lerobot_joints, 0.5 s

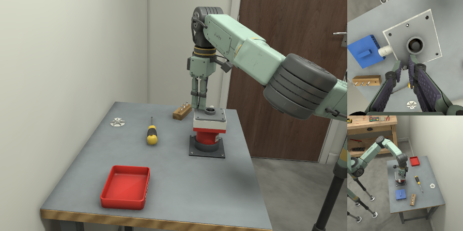R joints -34 106 74 108 69 100 135, 634 -176 140, 0 0 -100, 55 84 1, 15. Torso joints 584. Base. Camera 804 616 473, -10 -90 -43, -99 9 4
{"j1.pos": -33.8, "j2.pos": 106.5, "j3.pos": 73.9, "j4.pos": 108.1, "j5.pos": 69.4, "j6.pos": 99.7, "j7.pos": 134.7, "grip.pos": 12, "t1.pos": 583.7, "forward.pos": 0.0, "left.pos": 0.0, "turn_left.pos": 0.0}

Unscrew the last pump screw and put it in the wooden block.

{"j1.pos": -33.7, "j2.pos": 106.5, "j3.pos": 73.9, "j4.pos": 108.1, "j5.pos": 69.5, "j6.pos": 99.7, "j7.pos": 134.2, "grip.pos": 5, "t1.pos": 583.8, "forward.pos": -0.1, "left.pos": 0.1, "turn_left.pos": 0.0}
